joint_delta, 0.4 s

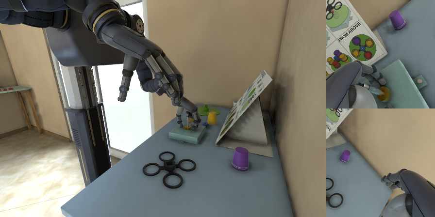R joints 57 71 -63 131 -127 67 -133, 460 -240 264, 0 0 -100, 97 26 0, 96, tips 15 -12 123, 21 106 124, 4 106 125, -13 107 122, -28 104 102. L joints -2 19 -35 117 -10 -75 44, 418 114 45, 0 -1 -100, -100 -5 0, 40, tips 15 -19 124, 24 -73 125, 6 -73 125, -10 -41 62, -21 -39 57. Torso joints 802. Base. Camera 634 -495 336, -46 83 -30, 88 47 -4

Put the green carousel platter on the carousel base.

R499500499500499499500500 L529503502565523416486498t500498500i500500500m500500500r500500502l500500502 B500500500
